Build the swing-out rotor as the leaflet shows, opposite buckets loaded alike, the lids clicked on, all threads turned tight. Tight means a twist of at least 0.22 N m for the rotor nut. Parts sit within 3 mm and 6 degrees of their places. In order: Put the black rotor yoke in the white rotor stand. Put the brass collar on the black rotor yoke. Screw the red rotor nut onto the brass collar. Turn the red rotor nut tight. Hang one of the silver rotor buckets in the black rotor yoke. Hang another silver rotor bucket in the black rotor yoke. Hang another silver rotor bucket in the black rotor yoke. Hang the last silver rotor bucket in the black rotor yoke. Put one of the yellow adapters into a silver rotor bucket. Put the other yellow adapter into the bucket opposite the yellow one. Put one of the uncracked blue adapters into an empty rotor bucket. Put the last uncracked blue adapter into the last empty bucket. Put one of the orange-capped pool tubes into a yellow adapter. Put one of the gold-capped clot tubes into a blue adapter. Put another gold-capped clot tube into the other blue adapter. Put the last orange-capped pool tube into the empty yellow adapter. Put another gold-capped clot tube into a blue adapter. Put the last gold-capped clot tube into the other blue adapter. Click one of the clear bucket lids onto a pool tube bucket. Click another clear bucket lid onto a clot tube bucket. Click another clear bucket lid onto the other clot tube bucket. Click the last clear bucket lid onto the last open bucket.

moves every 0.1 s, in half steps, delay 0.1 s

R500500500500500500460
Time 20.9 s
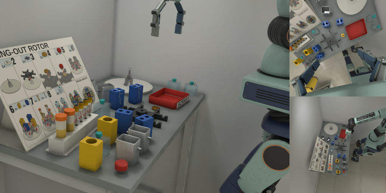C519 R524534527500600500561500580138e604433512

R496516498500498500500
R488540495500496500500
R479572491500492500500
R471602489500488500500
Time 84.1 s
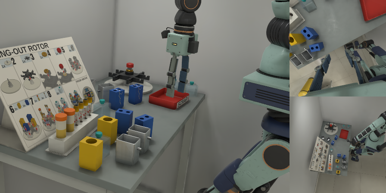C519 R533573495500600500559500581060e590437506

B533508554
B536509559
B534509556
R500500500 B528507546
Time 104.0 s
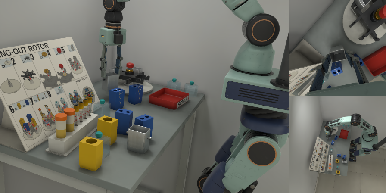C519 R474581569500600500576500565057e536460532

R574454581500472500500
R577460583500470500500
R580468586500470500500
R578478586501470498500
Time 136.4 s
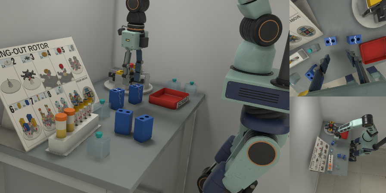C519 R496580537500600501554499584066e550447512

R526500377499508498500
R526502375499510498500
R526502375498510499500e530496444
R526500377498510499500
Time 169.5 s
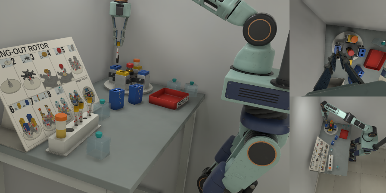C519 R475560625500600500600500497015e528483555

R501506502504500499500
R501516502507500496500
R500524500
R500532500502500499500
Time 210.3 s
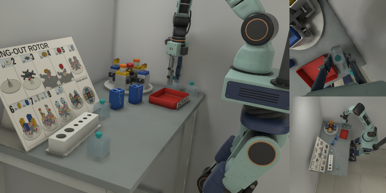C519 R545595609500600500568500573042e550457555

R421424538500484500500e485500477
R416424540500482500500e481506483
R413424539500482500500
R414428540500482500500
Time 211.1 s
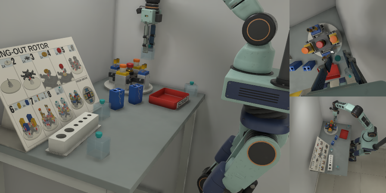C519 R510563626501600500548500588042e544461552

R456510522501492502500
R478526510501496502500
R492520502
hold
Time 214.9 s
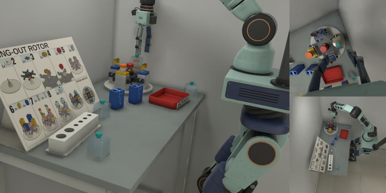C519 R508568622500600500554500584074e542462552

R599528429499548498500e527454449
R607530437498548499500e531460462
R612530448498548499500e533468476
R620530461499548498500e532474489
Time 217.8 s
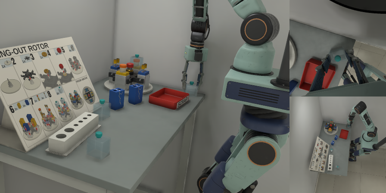C519 R566600602501600500599499516056e554455558

R447448504500474500500
R421434505500460500500e489478439
R407424507500454500500e491480438
R400422507500452500500e498482449
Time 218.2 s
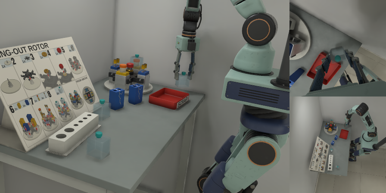C519 R553588603500600500592500538056e553451548

R400422507500452500500e502484462
R400422507498450501500e500490471
R396424508499448502500
R396434508501448502500
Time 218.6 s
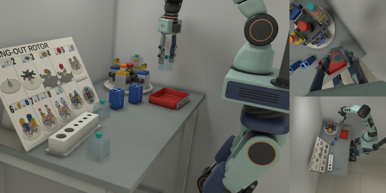C519 R531570605501600500572500570056e553448538

R400452507500452500500
R412476506500456500500
R441504506501470502500
R471524502501486502500
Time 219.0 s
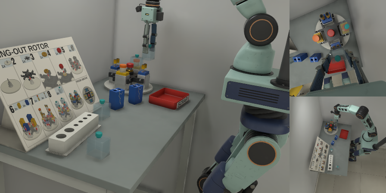C519 R510561606501600500544499590056e549450538

R490520501
hold
R502500499
hold
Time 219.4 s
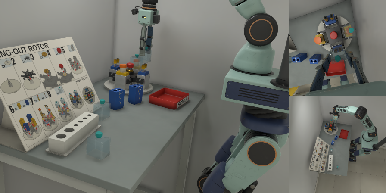C519 R508565606501600500541499591056e547452540

R500504500
R502520501
R502536501
R502546499
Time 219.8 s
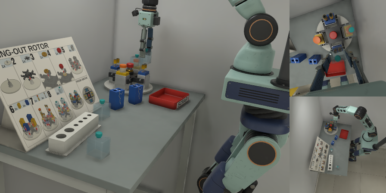C519 R509568606501600500541499591056e547453540

R500548500
R500540500
R502530499
R500524500
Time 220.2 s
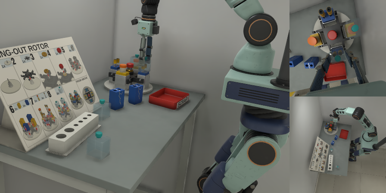C519 R509577606501600500541499591056e543456543

R500520500
R500518500e490510501
R500520500e488512501
hold
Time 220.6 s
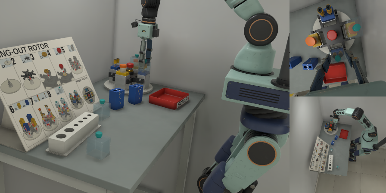C519 R509579606500600501541499591056e542458543

hold
R500510500
R500502500
R502500499
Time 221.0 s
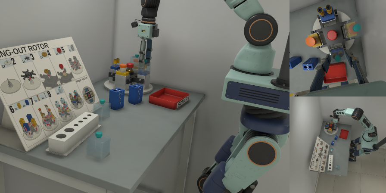C519 R509579606500600500541499591056e542458543

hold
hold
hold
hold
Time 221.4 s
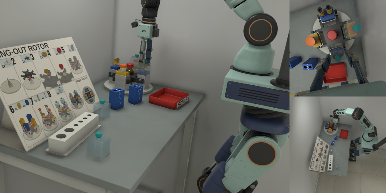C519 R509579606500600501541499591056e542458543

hold
hold
hold
hold
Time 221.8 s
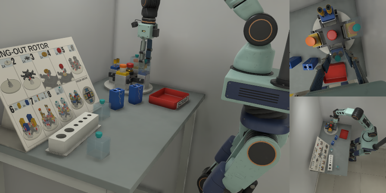C519 R509579606500600501541499591056e542458543

hold
hold
hold
R500500500500500500510
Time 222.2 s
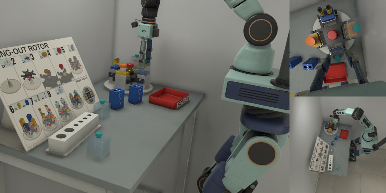C519 R509579606500600501541499591056e542458543

hold
hold
hold
R500494500
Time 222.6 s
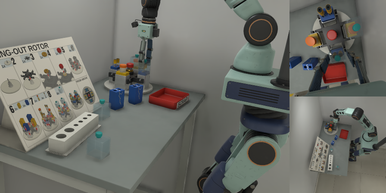C519 R509579606500600501541499591067e542458543

R500482500
R500466500
R498450501
R495442489498500501507
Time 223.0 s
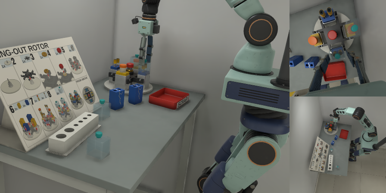C519 R509574606500600501541499591067e544456542

R487448468
R473466441499502498500
R461492411499504498500
R452512395e494492440
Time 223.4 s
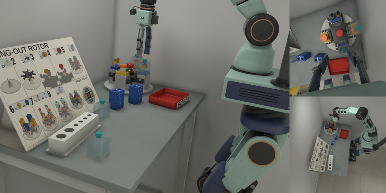C519 R505565597500600500542500591074e548451536

R453522391500504500500
R454526392
R453526391500504500500
R453526391
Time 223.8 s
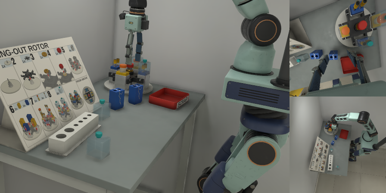C519 R494569573500600501544499590074e546450523

R453526391498502501500
R452526393498504501500e483516447
R452524395
R454524392500502500500
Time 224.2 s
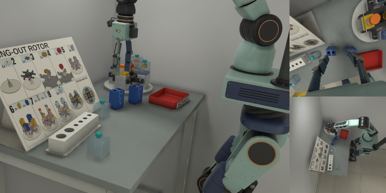C519 R484575549501600500546499589074e543452512

R454526392500504500500
R454528394
R459532403498502501500
R469536426499502502500
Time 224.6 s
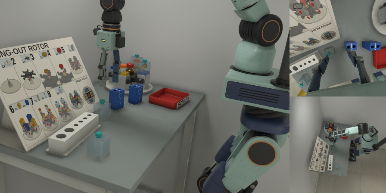C519 R474581526501600501548499588074e539458500

R481536455499502502500
R491526482
hold
R500502500
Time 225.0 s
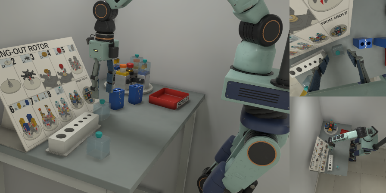C519 R470588517500600501549499587074e536463495

Re500502494
hold
R500500500
hold
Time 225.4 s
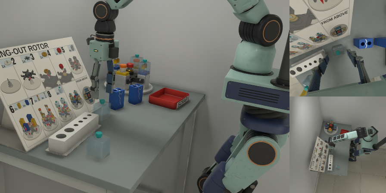C519 R470588517500600500549500587074e536463495

hold
R501518502
R502538501
R502550499
R499550498
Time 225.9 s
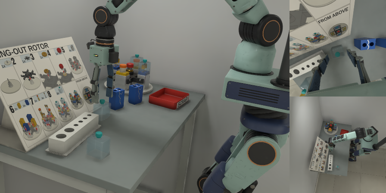C519 R470593517500600500549500587074e534465495

R500540500
R501524502500500500473
R500510500
hold
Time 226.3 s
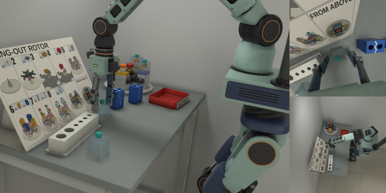C519 R470600517500600500549500587067e530470495

hold
hold
hold
R500496500
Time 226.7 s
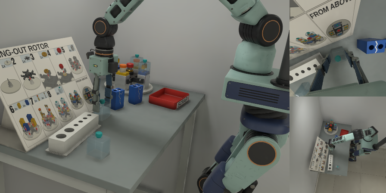C519 R470601517500600500549500587056e530470495

R501472502
R500442506
R501412525
R502398551
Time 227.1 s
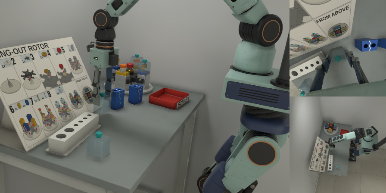C519 R470592518500600500549500587056e533466496

R503408586500498500500
R504432611e509478547
R505458623499496498500
R504470628
